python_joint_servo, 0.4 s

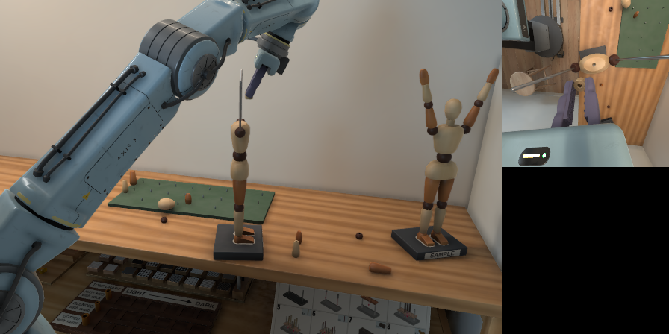R joints 38 43 26 40 -56 150 -1, 573 -220 390, -10 42 -90, 97 24 0, 15. Torso joints 468. Camera -297 -430 541, 91 22 -34, 24 -97 2
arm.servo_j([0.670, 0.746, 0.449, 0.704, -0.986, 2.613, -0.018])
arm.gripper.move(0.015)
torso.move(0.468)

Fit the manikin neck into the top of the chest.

arm.servo_j([0.632, 0.778, 0.449, 0.702, -0.919, 2.526, 0.074])
arm.gripper.move(0.010)
